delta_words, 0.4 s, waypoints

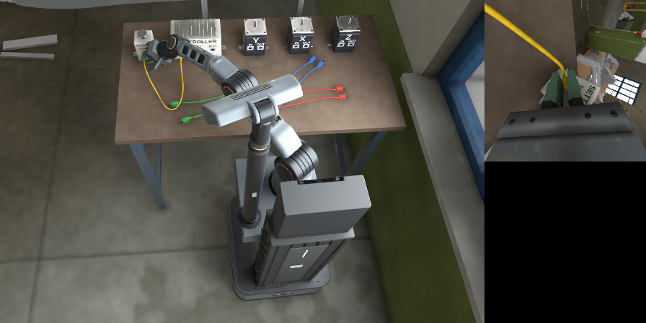R -348 1256 1097, -77 61 21, -63 -78 -4, 12. Base. Camera 2163, 2 89 45, 100 -3 0

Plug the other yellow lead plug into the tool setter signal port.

R right 2 away 11 tipaway 1 cw 1 close 11
